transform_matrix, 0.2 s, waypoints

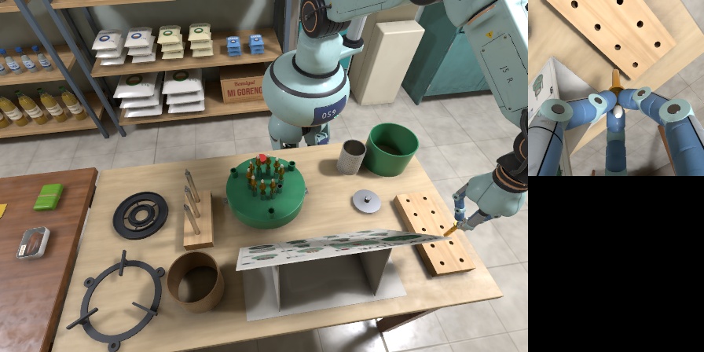R 629 -67 198, 1 0 -100, 99 -15 1, 4, tips 0 -8 146, 9 5 146, -9 5 146. Base. Camera 654 -610 766, -52 30 -80, 52 86 -1
matrix: 0.146 0.989 0.007 0.629 0.989 -0.146 -0.002 -0.067 -0.001 0.007 -1.000 0.198; gripper: 0.004; thumb: 0.000 -0.008 0.146; index: 0.009 0.005 0.146; middle: -0.009 0.005 0.146
base: 0.000 0.000 0.000

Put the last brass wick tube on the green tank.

matrix: 0.072 0.997 0.000 0.587 0.997 -0.072 0.006 -0.098 0.006 0.000 -1.000 0.209; gripper: 0.005; thumb: 0.000 0.006 0.137; index: -0.011 -0.006 0.132; middle: 0.011 -0.006 0.132
base: -0.001 0.000 0.000
